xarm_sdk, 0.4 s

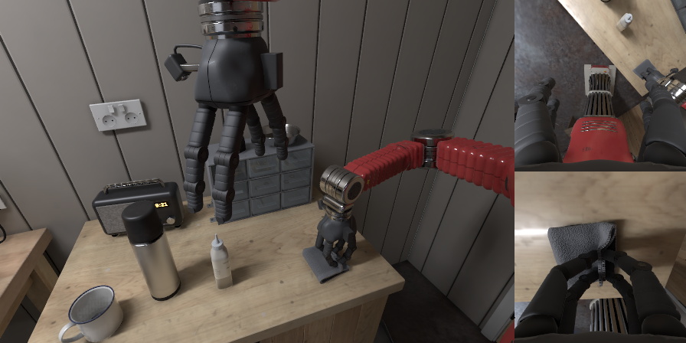R 390 -280 903, -2 -3 -100, -70 -71 4, 3, tips 18 -8 148, 18 11 148, -18 11 149, -18 -8 149. L 472 3 1295, 0 0 -100, 0 -100 0, 126, tips 18 74 147, 18 -74 147, -18 -74 147, -18 74 147. Camera 325 230 1445, 44 -76 -48, -88 -47 -5
right.set_servo_cartesian([389.9, -279.6, 902.8, 177.9, -0.2, -44.4])
right.set_gripper_position(18)
right.move_thumb(18.4, -7.9, 147.7)
right.move_index(18.4, 10.8, 147.9)
right.move_middle(-18.4, 10.5, 148.6)
right.move_ring(-18.4, -8.2, 148.6)
left.set_servo_cartesian([471.8, 3.0, 1295.3, -180.0, 0.1, 0.0])
left.set_gripper_position(850)
left.move_thumb(18.4, 74.0, 146.6)
left.move_index(18.4, -74.0, 146.6)
left.move_middle(-18.4, -74.0, 146.6)
left.move_ring(-18.4, 74.1, 146.5)

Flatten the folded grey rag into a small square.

right.set_servo_cartesian([398.7, -271.4, 925.1, 178.9, -0.1, -44.4])
right.set_gripper_position(0)
right.move_thumb(18.4, 19.1, 131.7)
right.move_index(18.4, -27.2, 123.9)
right.move_middle(-18.4, -26.5, 123.6)
right.move_ring(-18.4, 28.8, 123.6)
left.set_servo_cartesian([471.7, 3.1, 1295.3, -180.0, 0.0, 0.0])
